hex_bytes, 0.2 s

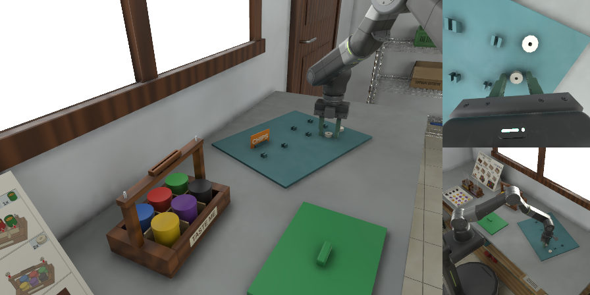R 366 503 994, 0 100 0, 88 0 -47, 43. Base. Camera 526, -3 48 88, 100 5 0

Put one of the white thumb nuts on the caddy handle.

80380080181380A7FFF91800800800
